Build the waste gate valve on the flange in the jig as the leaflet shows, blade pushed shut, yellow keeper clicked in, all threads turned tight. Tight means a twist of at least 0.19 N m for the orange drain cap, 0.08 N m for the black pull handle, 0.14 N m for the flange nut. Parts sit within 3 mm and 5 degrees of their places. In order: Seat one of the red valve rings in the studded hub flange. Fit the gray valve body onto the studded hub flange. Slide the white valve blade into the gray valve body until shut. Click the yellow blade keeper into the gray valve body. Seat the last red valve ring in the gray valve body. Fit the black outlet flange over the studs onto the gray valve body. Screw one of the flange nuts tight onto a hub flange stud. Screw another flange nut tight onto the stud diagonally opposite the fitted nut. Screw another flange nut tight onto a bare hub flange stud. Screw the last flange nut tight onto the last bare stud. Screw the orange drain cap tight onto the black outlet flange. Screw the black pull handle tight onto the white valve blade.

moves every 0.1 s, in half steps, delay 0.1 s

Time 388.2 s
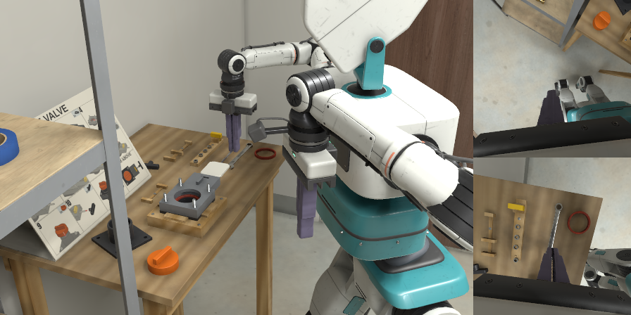C527 R495690627500600500593500462004e561628663 L528647458500600500476500597000e571597399

R494500485499500502500
R494500485
R494500488
R496500489
R496500489
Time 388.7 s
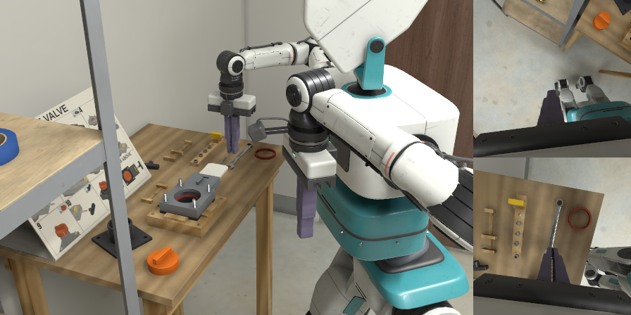C527 R494690624500600500593500462004e557628663 L528647458500600500476500597000e571597399

hold
hold
hold
R495500486
R489500474
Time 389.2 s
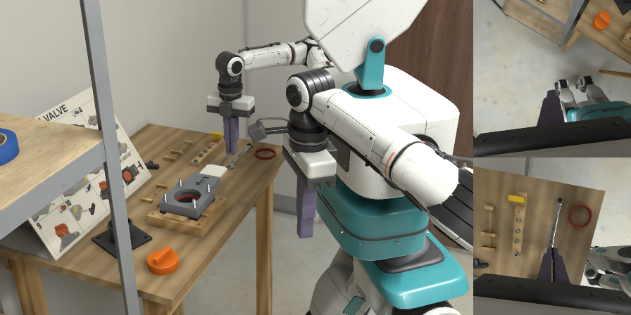C527 R494690622500600500593500462004e556628663 L528647458500600500476500597000e571597399

R485500464
R482500454
R480498450
R478498449
R476500445
